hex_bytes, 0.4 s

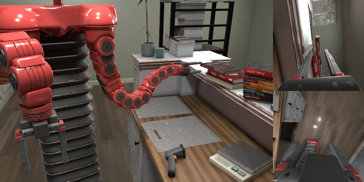R -234 389 495, 0 100 0, -89 0 -45, 80. L 395 387 1424, 93 0 38, 0 -100 0, 43. Camera 778, 0 36 93, 100 0 0

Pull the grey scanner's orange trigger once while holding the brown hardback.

80080180080080080000080480C90980080E800766
